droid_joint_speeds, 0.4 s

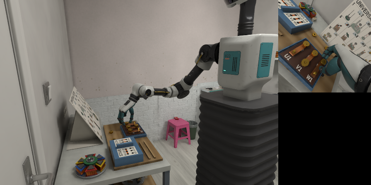R joints 0 40 104 38 -64 5, 454 -408 64, 1 -1 -100, 100 9 1, 34, tips 15 22 124, 24 71 125, 7 72 125, -10 40 66, -21 39 59. Torso joints 442. Base. Camera 832 555 493, -43 -88 -23, -90 44 -3

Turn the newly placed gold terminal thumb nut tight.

[0.53, 0.07, -0.63, 1.18, -0.64, -2.08, 0.71, 0.001, 0.013, -0.001, -0.001, -0.007, 0.000, 0.000, -0.010, -0.001, 0.000, 0.000, 0.000, 0.000, 0.000, 0.000, 0.000, 0.000, 0.000, 0.000]
